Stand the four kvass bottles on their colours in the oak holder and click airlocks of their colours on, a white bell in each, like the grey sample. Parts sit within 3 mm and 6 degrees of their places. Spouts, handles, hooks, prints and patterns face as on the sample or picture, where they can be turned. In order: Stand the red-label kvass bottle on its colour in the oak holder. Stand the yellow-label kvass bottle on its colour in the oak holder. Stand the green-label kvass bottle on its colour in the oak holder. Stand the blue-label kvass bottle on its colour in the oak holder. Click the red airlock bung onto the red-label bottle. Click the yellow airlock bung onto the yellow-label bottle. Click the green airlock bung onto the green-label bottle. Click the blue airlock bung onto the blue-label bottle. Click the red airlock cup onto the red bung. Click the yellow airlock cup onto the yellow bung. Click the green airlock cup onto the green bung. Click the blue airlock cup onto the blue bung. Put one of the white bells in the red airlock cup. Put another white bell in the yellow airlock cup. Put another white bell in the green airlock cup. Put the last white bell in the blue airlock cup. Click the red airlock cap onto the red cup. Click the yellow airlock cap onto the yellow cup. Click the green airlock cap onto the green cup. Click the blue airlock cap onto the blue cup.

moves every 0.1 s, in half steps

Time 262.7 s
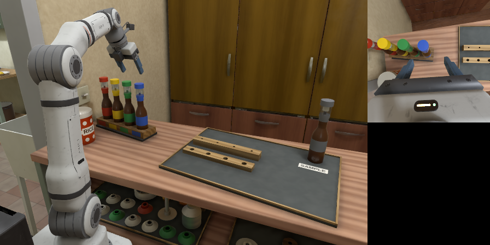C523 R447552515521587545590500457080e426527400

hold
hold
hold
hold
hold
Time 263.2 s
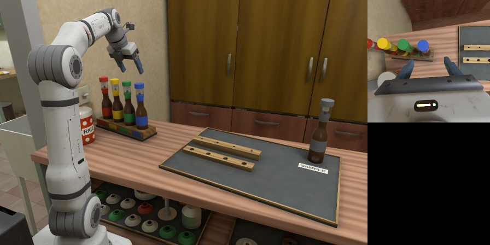C523 R447552515521587545590500457080e426527400

done
